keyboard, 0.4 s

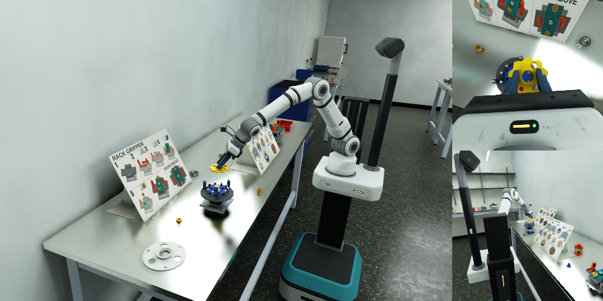R -5 588 1329, -57 82 1, 1 -1 100, 35. Base. Camera 763, 1 36 93, 100 -4 0

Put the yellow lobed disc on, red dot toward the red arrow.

> a6 f32 s41 q8 j1 x35
